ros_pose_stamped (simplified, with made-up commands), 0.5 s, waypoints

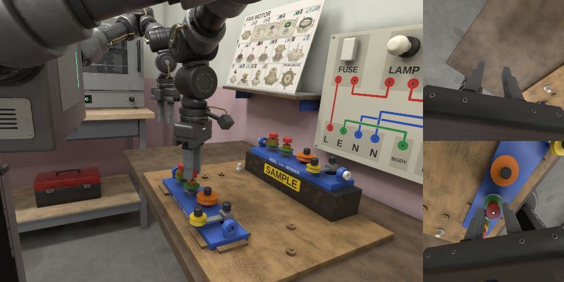R 403 -134 88, 0 0 -100, -62 -78 0, 33. L 390 284 135, 0 0 -100, 63 -77 0, 33. Camera 271 -692 316, 29 92 -26, 96 -29 5
right_pose: {position: {x: 0.4026, y: -0.1335, z: 0.0876}, orientation: {x: -0.944, y: 0.329, z: 0.003, w: 0.001}}
right_gripper: {position: 0.0326}
left_pose: {position: {x: 0.3896, y: 0.2836, z: 0.1347}, orientation: {x: -0.942, y: -0.336, z: 0.000, w: 0.001}}
left_gripper: {position: 0.0335}

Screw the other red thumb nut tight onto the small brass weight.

right_pose: {position: {x: 0.4023, y: -0.1332, z: 0.0876}, orientation: {x: -0.967, y: -0.256, z: 0.003, w: 0.002}}
left_pose: {position: {x: 0.3897, y: 0.2838, z: 0.1346}, orientation: {x: -0.942, y: -0.336, z: 0.000, w: 0.001}}
